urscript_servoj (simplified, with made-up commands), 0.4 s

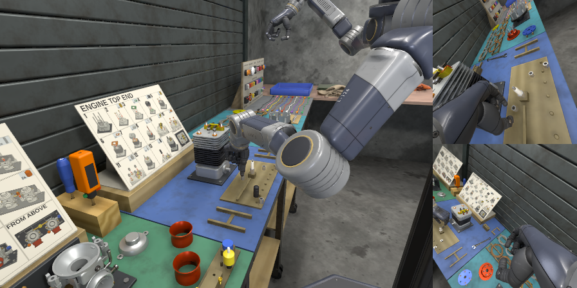R joints 74 87 -43 72 94 -102 -15, 458 -443 466, -6 17 -98, 94 34 0, 12, tips 17 28 106, 18 66 108, 7 44 74, -10 41 66, -21 39 59. L joints 33 43 -86 79 53 -49 -17, 480 1 46, 0 0 -100, -50 86 0, 12, tips 15 -27 124, 15 -66 125, 6 -43 74, -10 -40 66, -21 -39 60. Torso joints 674. Base. Camera 231 735 457, 39 -84 -37, -91 -41 -4
right: servoj([1.2842, 1.5201, -0.7434, 1.2521, 1.6419, -1.7868, -0.2692])
right: rq_move(222)
right: set_thumb([0.017, 0.028, 0.106])
right: set_index([0.018, 0.066, 0.108])
right: set_middle([0.007, 0.044, 0.074])
right: set_ring([-0.010, 0.041, 0.066])
right: set_little([-0.021, 0.039, 0.059])
left: servoj([0.5739, 0.7440, -1.5014, 1.3846, 0.9276, -0.8537, -0.2988])
left: rq_move(223)
left: set_thumb([0.015, -0.027, 0.124])
left: set_index([0.015, -0.066, 0.125])
left: set_middle([0.006, -0.043, 0.074])
left: set_ring([-0.010, -0.040, 0.066])
left: set_little([-0.021, -0.039, 0.060])
set_torso([0.674])
set_base([0.000, 0.000, 0.0000])

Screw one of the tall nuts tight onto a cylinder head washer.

right: servoj([1.2837, 1.5204, -0.7433, 1.2511, 1.6419, -1.7869, -0.2695])
right: set_thumb([0.018, 0.027, 0.107])
right: set_index([0.017, 0.067, 0.108])
left: servoj([0.5520, 0.7319, -1.5005, 1.3653, 0.9124, -0.8368, -0.2913])
left: set_thumb([0.014, -0.027, 0.125])
left: set_index([0.015, -0.066, 0.126])
left: set_middle([0.006, -0.044, 0.075])
left: set_ring([-0.010, -0.040, 0.067])
set_base([0.000, 0.000, 0.0003])
